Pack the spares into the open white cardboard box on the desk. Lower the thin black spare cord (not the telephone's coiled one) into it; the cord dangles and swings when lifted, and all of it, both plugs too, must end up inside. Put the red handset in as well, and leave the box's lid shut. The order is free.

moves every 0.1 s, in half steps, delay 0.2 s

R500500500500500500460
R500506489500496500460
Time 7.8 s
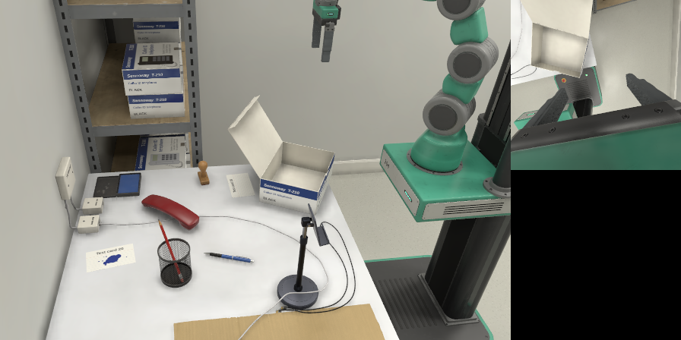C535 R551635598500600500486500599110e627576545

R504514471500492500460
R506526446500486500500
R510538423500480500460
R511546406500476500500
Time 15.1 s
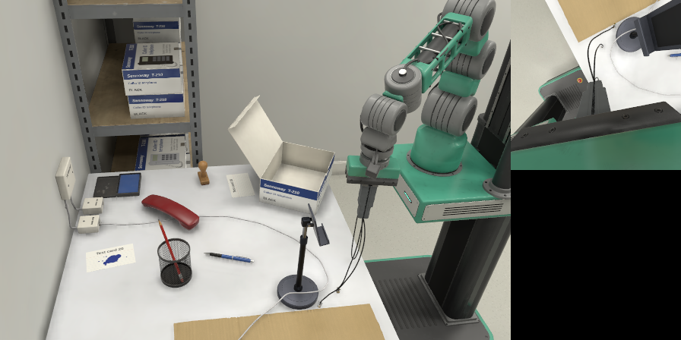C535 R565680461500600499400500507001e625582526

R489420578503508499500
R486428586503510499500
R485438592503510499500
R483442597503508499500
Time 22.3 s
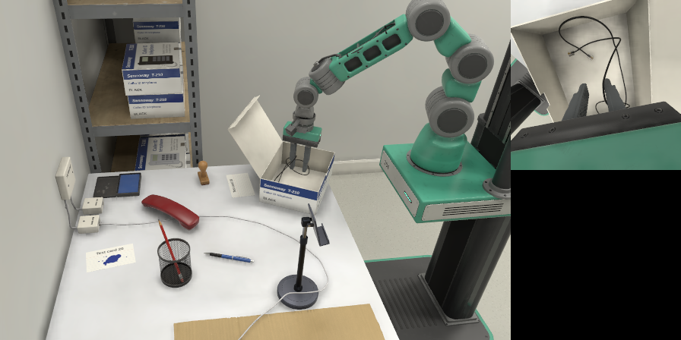C535 R537714556499600500406499534030e607588543

R451464437510474507500
R443488422513466510500
R433494414512464512500
R425498417512464512500
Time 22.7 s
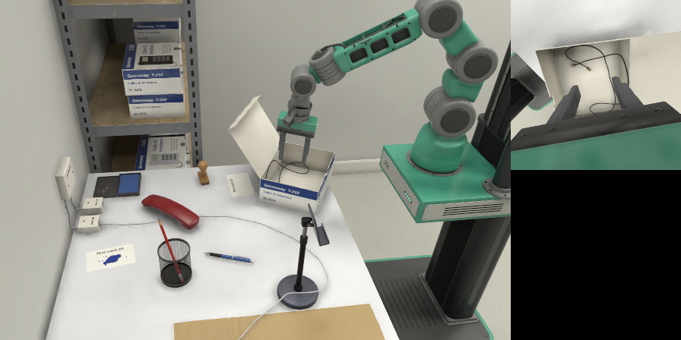C535 R529702546495600505402494521065e611585539

R420500423512466512500
R409502433512466512500
R401502443512464512500
R397504456512464512500
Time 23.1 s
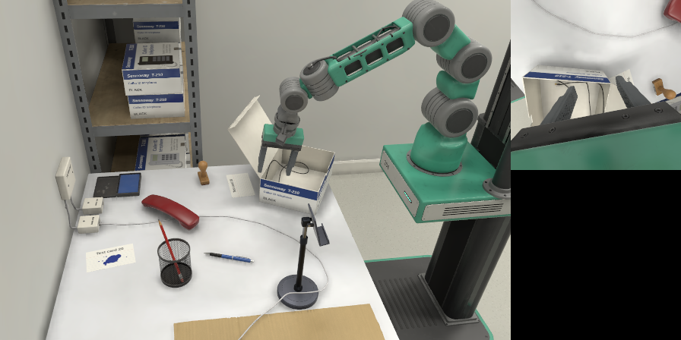C535 R513702529485598512401486495074e604588533

R398504468511464514500
R399504477511464514500
R398506479513464515500
R394508483513464515500
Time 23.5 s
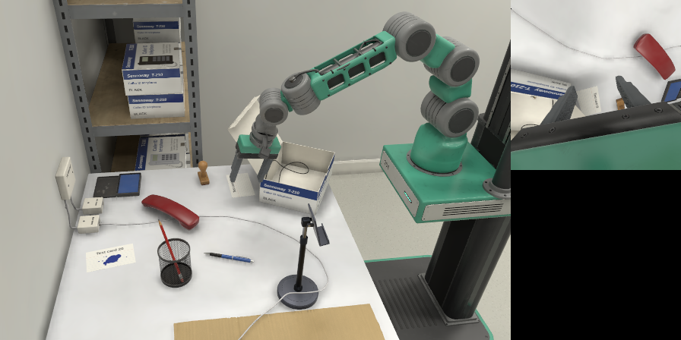C535 R492702520474595515407480468074e592595526

R394508488511464514500
R391506493511466514500
R389506494513466515500
R385508497513464515500
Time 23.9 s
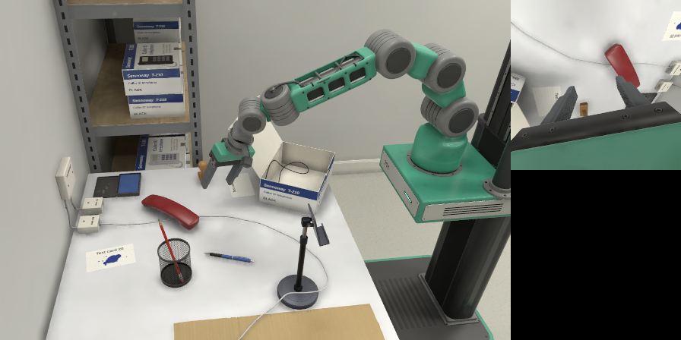C535 R470704517463591515421477444074e581605523

R384508499513464515500
R392508502511468514500
R407506503509472510500
R439504504506482507500
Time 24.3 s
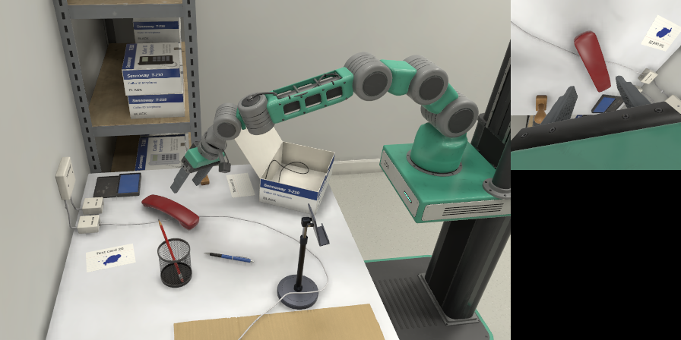C535 R445706515451586513441478422074e567624522

R474502504
R494498504
hold
R498500504499500502500
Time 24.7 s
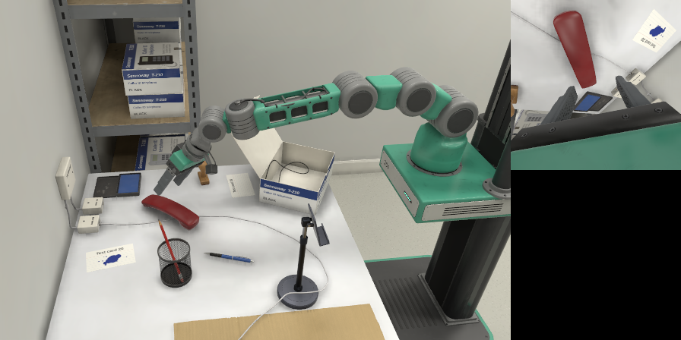C535 R437706516447584511448478417074e563633522

hold
hold
R502524501
R503550499501500498500
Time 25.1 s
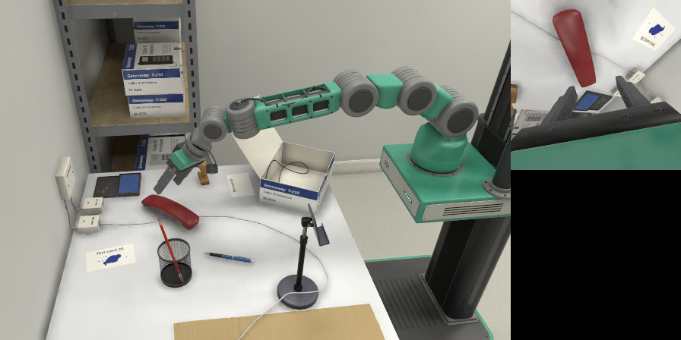C535 R437706516447584511448478417074e563632522

R504570500501502498500
R503566499501502498500
R504564500
R501556498
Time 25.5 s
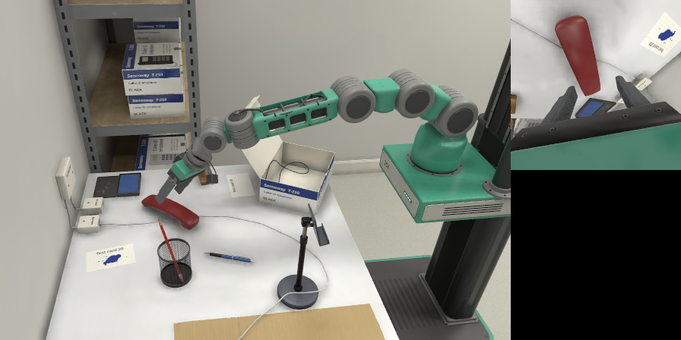C535 R438717516448584512447479418074e562636522

R500550500
R500542500
R500526500
hold
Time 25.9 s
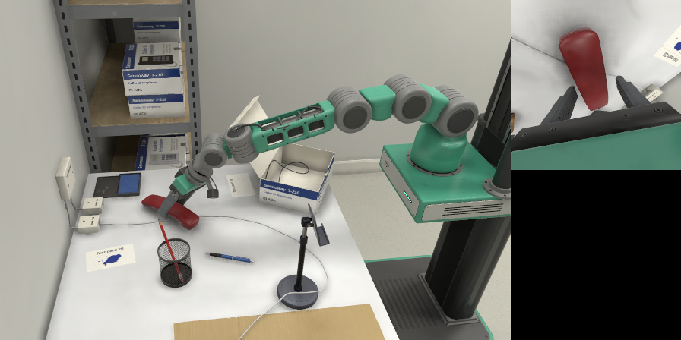C535 R438728516448585512447479418074e561643522

hold
R500500500500500500460
R500500500500500500460
R500500500500500500460
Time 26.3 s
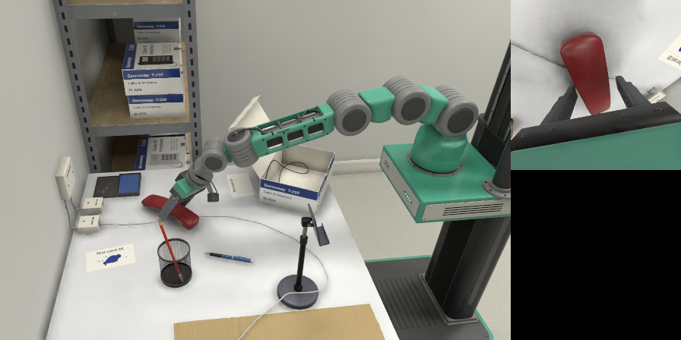C535 R438730516448585512447479418074e561646522

R500500500500500500460
R500500500500500500460
R500500500500500500460
R502500501500500500490
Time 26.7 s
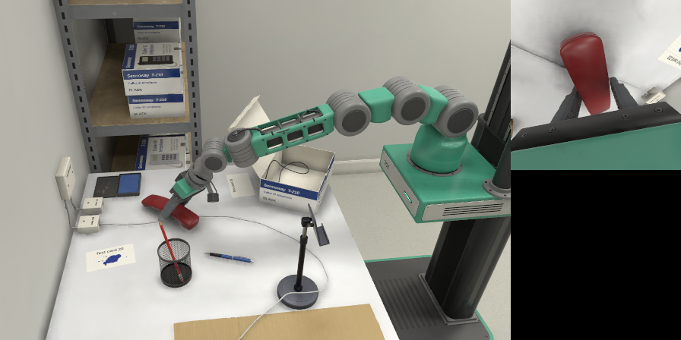C535 R438730516448585512447479418049e561646522

R500500500500500500490
R500500500500500500490
hold
hold
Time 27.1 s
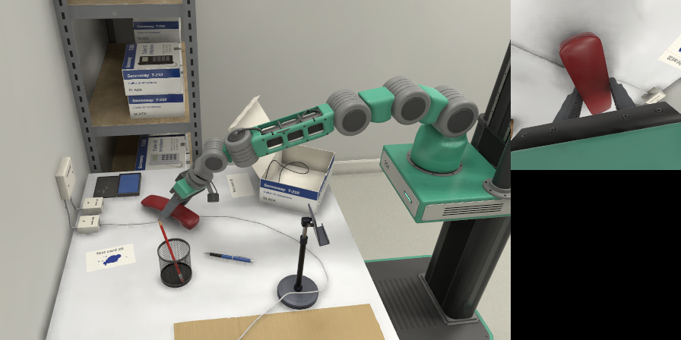C535 R438730516448585512447479418048e561646522

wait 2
R500472500
R502440501
R512408497
R529402493500502500500
R549414489500512500500
